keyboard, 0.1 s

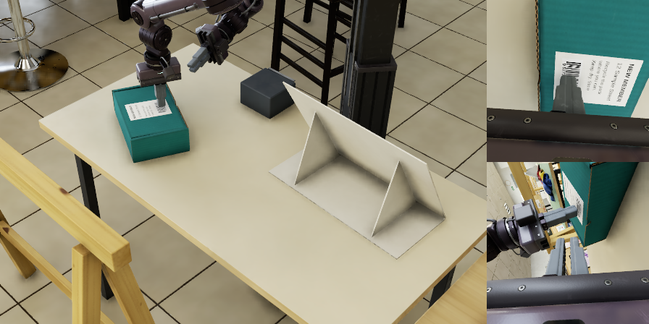R -139 1099 1719, -55 25 -80, 29 95 10, 6. L -223 1146 1614, 0 100 0, -94 0 -34, 0. Base. Camera 1240, 0 65 76, 100 0 0

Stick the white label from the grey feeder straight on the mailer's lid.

R> z2 L> f3
